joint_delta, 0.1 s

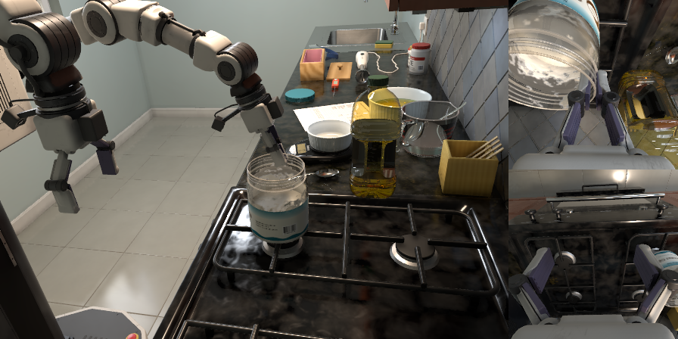R joints 146 0 98 0 -47 0, 564 -249 268, 0 0 -100, 0 100 0, 96. L joints 108 -17 39 -1 -49 18, 794 60 170, 34 0 -94, 0 100 0, 5. Torso joints 782. Camera 945 -688 567, -24 84 -48, 97 22 -9

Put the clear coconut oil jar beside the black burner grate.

R500500500500500500500 L503502503509501494495
